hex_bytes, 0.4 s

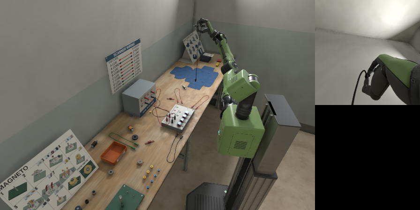R 278 433 1528, -100 0 8, 1 -98 21, 2, tips 19 34 107, 19 56 108, 7 45 62, -10 43 55. Base. Camera 1059, -1 61 79, 100 1 0

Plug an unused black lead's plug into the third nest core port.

7B56947FE800800800FFF800800800800800800800800800800800800800800800
